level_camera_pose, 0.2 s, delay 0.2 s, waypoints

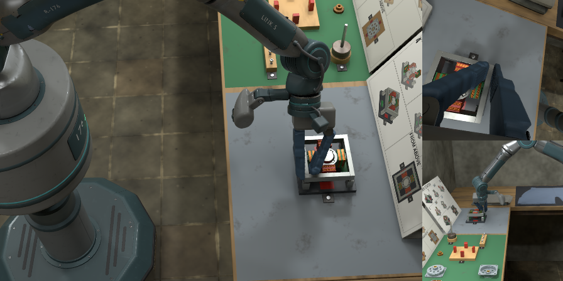R 155 1124 662, 2 82 -57, -100 0 -3, 9. Base. Camera 1184, -3 83 55, 100 4 0
R539781415502582443400500497009 B500500500

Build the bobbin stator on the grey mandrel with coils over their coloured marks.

R539782415503582443400501497000
